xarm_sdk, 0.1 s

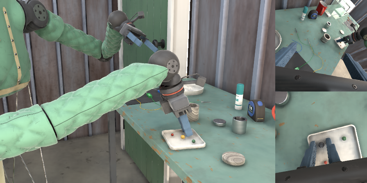R 882 -14 22, 30 18 -94, 53 -85 0, 24. L 630 299 218, 81 -35 -47, -21 -92 32, 110. Camera 1069 -800 372, -39 88 -28, 92 40 0
right.set_servo_cartesian([882.1, -13.5, 21.5, 179.8, -20.7, 31.8])
right.set_gripper_position(182)
left.set_servo_cartesian([630.3, 299.4, 218.0, 145.3, -55.5, 16.8])
left.set_gripper_position(850)

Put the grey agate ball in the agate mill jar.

right.set_servo_cartesian([882.3, -14.5, 21.2, 179.9, -20.8, 31.7])
left.set_servo_cartesian([630.3, 299.2, 218.1, 145.3, -55.5, 16.8])
